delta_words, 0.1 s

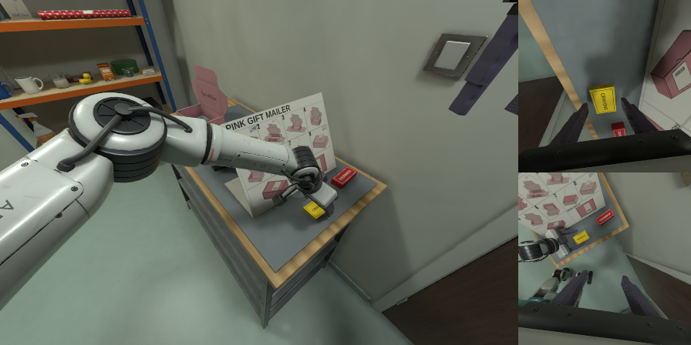R 360 118 287, 0 100 0, 100 0 0, 80. L 189 475 379, 39 87 30, -60 -1 80, 77. Base. Head 0 42. Camera 519, 0 67 74, 100 0 0

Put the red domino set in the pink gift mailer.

R right 0 L right 3 down 13 away 2 tipaway 0 B500500500
